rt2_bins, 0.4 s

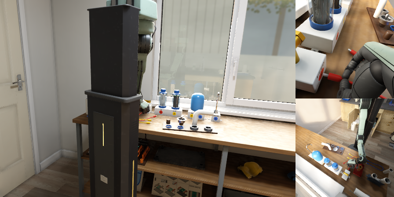R 597 305 22, 34 19 -92, 18 -97 -14, 0, tips 22 44 129, 25 63 131, 8 54 76, -13 52 67. Base. Camera -767 -609 542, 82 53 -23, 55 -84 4

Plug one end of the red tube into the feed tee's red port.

0 130 129 127 128 128 128 255 128 128 128 128 128 128 128 128 128 128 128 128 128 128 128
